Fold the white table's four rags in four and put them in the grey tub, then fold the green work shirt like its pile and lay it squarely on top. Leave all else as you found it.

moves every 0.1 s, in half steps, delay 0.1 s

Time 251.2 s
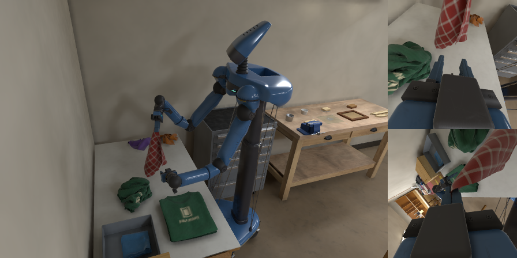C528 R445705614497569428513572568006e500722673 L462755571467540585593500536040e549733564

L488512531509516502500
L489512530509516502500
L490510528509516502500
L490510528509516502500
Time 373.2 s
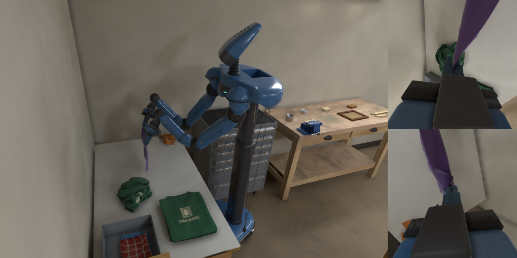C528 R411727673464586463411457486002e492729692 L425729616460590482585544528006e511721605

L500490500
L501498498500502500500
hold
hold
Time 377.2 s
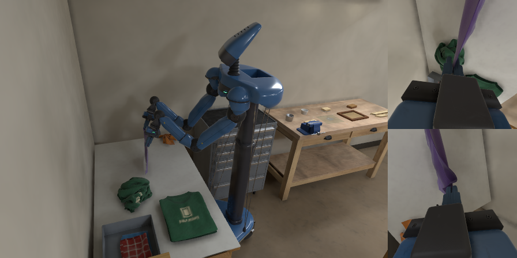C528 R413736676469587462410460483002e496732693 L428735616463591481589540521006e513723604

R532544508502498494500 L535546508501500496500
R536544509502498494500 L538544510502500494500
R541542510502500494500 L541542510501500493500
R542540511502500494500 L545540511501500493500
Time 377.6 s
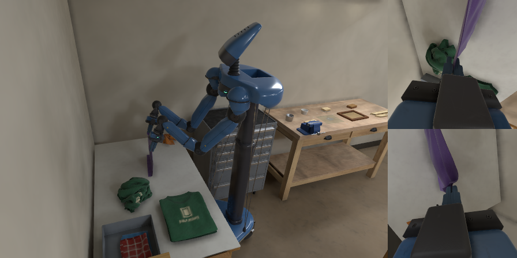C528 R420746678473589463408465482002e504736693 L435746618467593482591537521006e520729603

R547540512502500494500 L547540512502500494500
R550538512502498494500 L550538512502500494500
R550536512502498494500 L550534512502498494500
R550532512502500494500 L550532512502498494500
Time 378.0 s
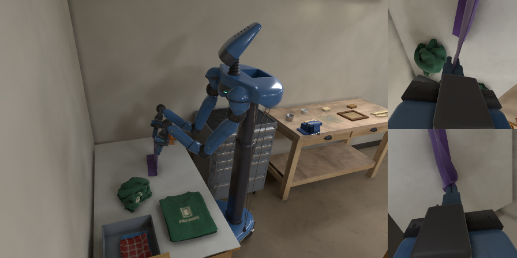C528 R430755681477591464407469481002e514740693 L445755620471594483592532522006e529734602

R550530512502500494500 L550532512501500493500
R551530513501498493500 L550532512501500493500
R551530513501498493500 L551528513502500494500
R551528513502498494500 L554528513502500494500
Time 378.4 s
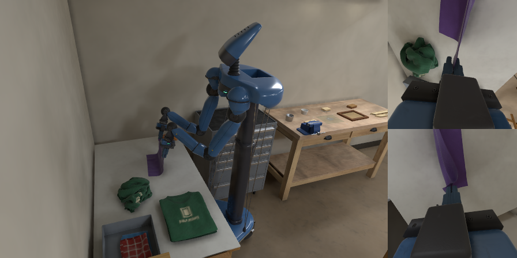C528 R441762684481592465406473480002e524743693 L456762623476596483593528523006e536737601

R554526513502500494500 L554526513501500493500
R557522513502500494500 L556524514501500493500
R556520514502498494500 L556520514502500494500
R556518514501498493500 L556518514502500494500
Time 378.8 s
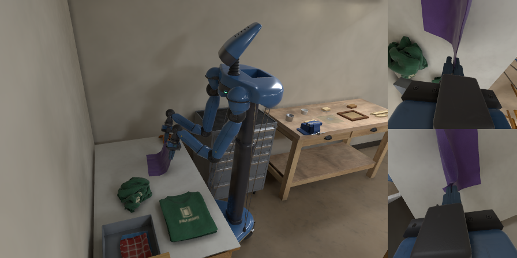C528 R453768686485593466405478480002e534744691 L468768626480597484595523523006e544740599

R556516514 L556516514502500494500
R556514514 L556514514
R556512514501500498500 L556512514
R556508514 L557510513
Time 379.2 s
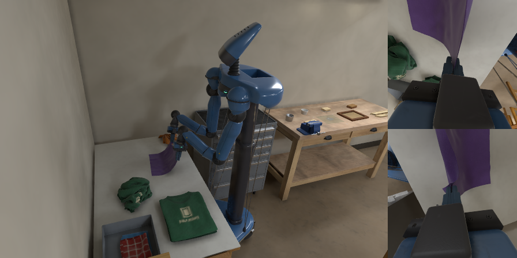C528 R465772690488593466404480479002e545745689 L480771629483598486595520523006e552743596

R554506513 L554506513
R532504508 L532504508
R509502502 L510502503
hold
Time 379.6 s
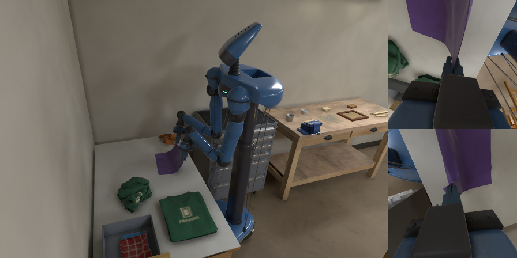C528 R476773692488594467404481479002e553744686 L491773632483597486595520523006e559744593

hold
R500500500
hold
hold
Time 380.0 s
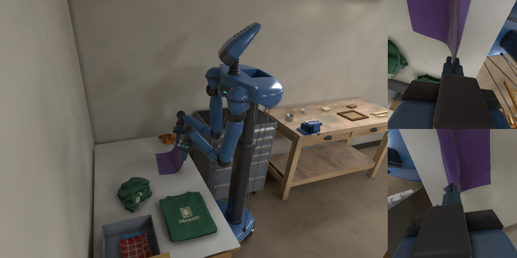C528 R475774692489594467404481479002e553744686 L491773632483598486595520523006e559744593

R502498501
R502500501
hold
hold
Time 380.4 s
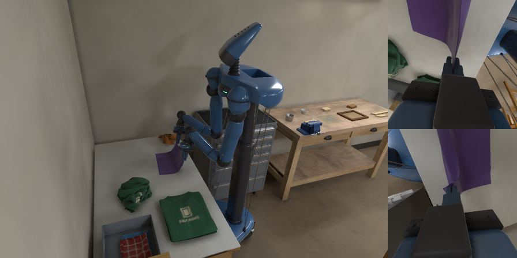C528 R476773692489594467404481479002e554744686 L491773632483598486595520523006e559744593

hold
hold
hold
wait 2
R475500495 L475500495503500500500
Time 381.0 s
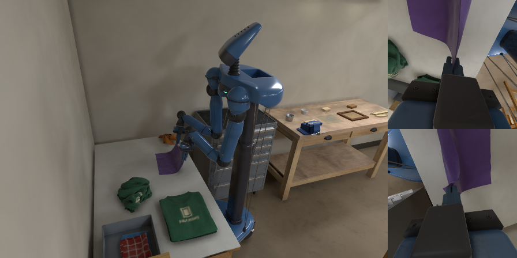C528 R476773692489594467404481479002e554744686 L491773632483598486595520523006e559744593

R454502491503498500500 L452502492507500498500
R445504489 L444504490505498494500
R445506492503498500500 L446506490503498490500
R449510493505498494500 L451510491503500487500
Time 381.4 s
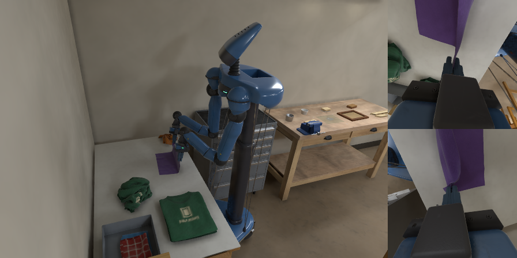C528 R466774690490594468404482477002e547745688 L481774630487598489596516525006e554743595

R454514491504498488500 L455514492504500485500
R456520490504500485500 L459520493502500481500
R456526490504498485500 L461526491500500477500
R458532492503498484500 L461530491501500480500
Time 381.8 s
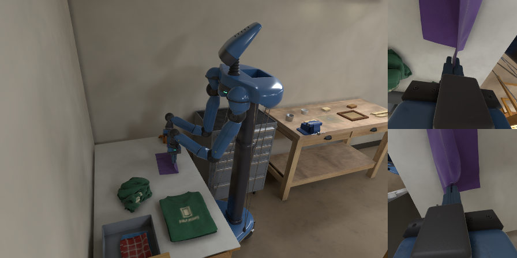C528 R456778688499596471403491476002e534744691 L471778628500600491597502525006e542740599

R459536493504498483500 L461534491504498483500
R464536494506498479500 L464536494505498484500
R468534492509498476500 L467536494505500484500
R471536495510498475500 L469538493504500483500
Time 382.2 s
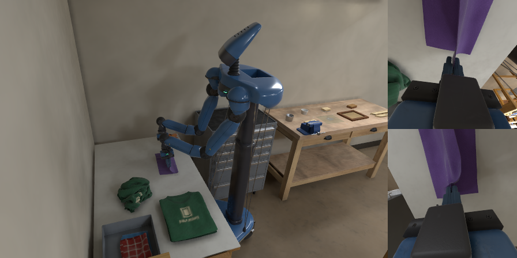C528 R447786687514596475404507474002e520742692 L463786626515599493596487525006e530734601

R474540494507498475500 L471540495504498483500
R475542495508498478500 L471542495505498484500
R478540495508496483500 L475542495505500484500
R487524497506498492500 L487526497
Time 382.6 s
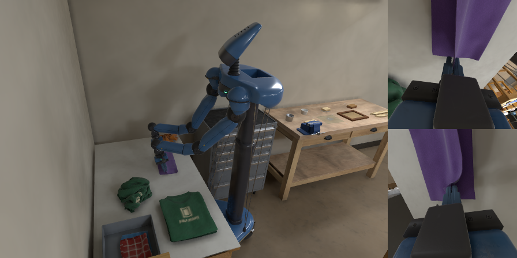C528 R441796685532593482407527473002e504736692 L456795625528596497593473526006e516726602

R497508500
R503498500500500500500 L503498500500500500500
hold
hold
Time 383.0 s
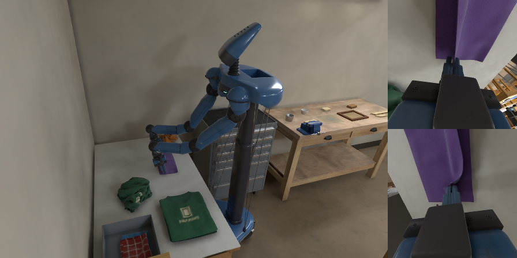C528 R440798685534592483408529473002e500734691 L455797625531595497592471525006e511722603

L500502500
hold
R497500500
R497500500
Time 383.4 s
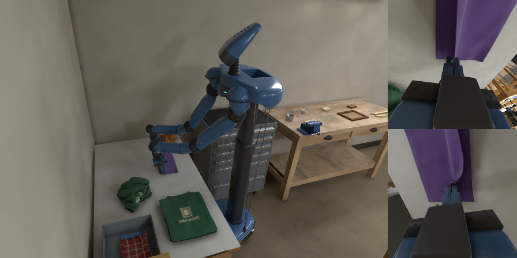C528 R440798685534592483408529473002e500734691 L455797625531595497592471525006e511722603

R497500500
hold
hold
R502500501500500500528 L500500500500500500529
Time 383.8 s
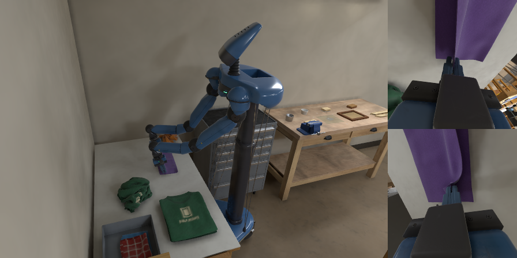C528 R440798685534592483408529473002e499733692 L455797625531595497592471525006e511722603

hold
hold
hold
hold
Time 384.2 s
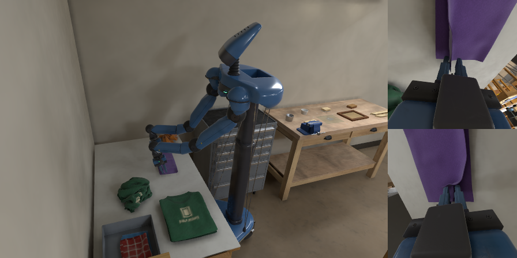C528 R440798685534592483408529473023e499733692 L455797625531595497592471525025e511722603

hold
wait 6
R501498498
R503498500
hold
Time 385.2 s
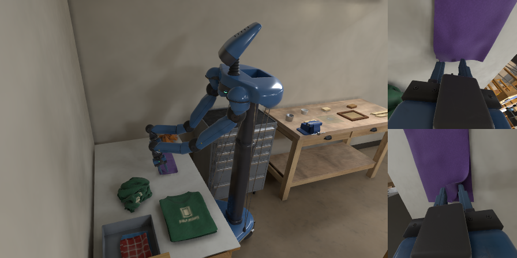C528 R440798685534592483408529473030e499733692 L455797625531595497592471525035e511722603

hold
hold
R483502505507500513500 L496494499
R466502511513500528500 L490490497
R457500514515500533500 L485484496
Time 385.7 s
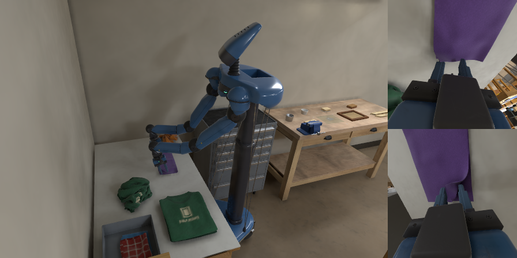C528 R439798686530594485407526473030e500734691 L455797625531595497592471525035e511721603

R455496515515500533500 L484476495
R451478517516502531500 L479464494500498500500
R455462518515506525500 L478456495500494503500
R476458511509518515500 L488460496498486512500
